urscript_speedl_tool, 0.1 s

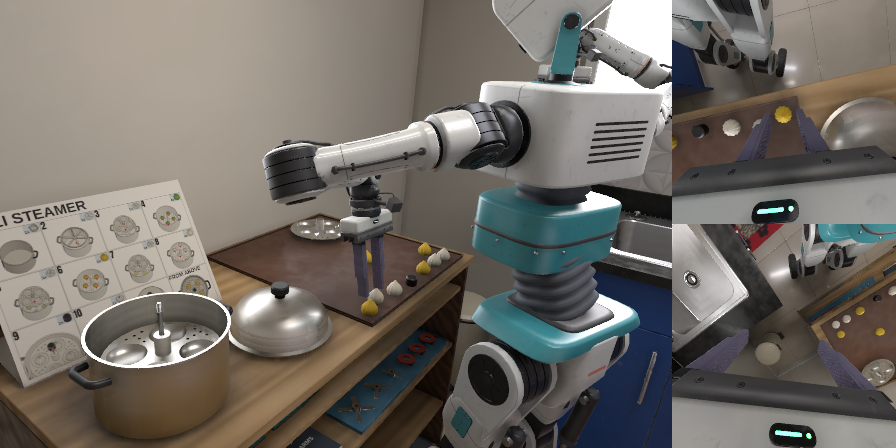R 610 162 1335, 0 100 0, -98 0 -20, 128. L 103 483 960, 13 98 -12, -65 -1 -76, 46. Base. Camera 558, 2 33 94, 100 -5 0

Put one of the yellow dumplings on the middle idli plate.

speedl(in_tool([0.000, 0.000, 0.000, 0.00, 0.00, 0.00]), a=5) # right
rq_move(0) # right
speedl(in_tool([0.000, -0.005, 0.009, 0.00, 0.00, 0.00]), a=5) # left
rq_move(164) # left
set_base([0.000, 0.000, 0.00])
